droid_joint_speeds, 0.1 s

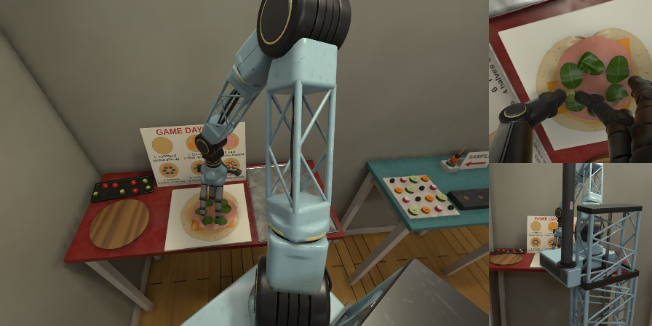R joints 43 31 35 129 -31 30 -117, 534 -103 79, -2 3 -100, -68 73 4, 11, tips 0 -18 175, 30 96 176, 0 16 177, -30 96 176. Torso joints 585. Base. Camera 3 153 839, 56 -43 -71, -60 -80 0

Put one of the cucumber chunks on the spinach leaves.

[-0.12, 0.15, -0.20, 0.03, -0.19, -0.20, 0.11, 1.00, 0.000, 0.000, 0.000, 0.000, 0.000, 0.000, 0.000, 0.000, 0.000, 0.000, 0.000, 0.000, 0.000, 0.000, 0.000, 0.00]
